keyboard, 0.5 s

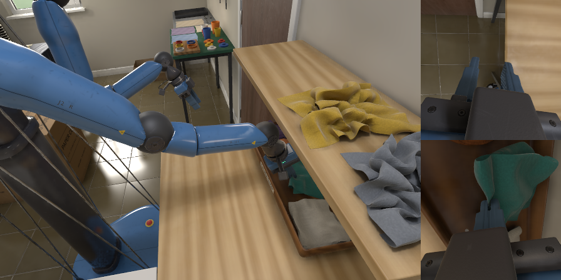R 231 619 524, 47 88 7, 87 -48 13, 3. L -102 525 872, 47 88 -1, -3 0 -100, 36. Base. Camera 668, -5 65 76, 100 8 0

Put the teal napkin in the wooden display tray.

R> a24 f16 s3 k1 j8 z3
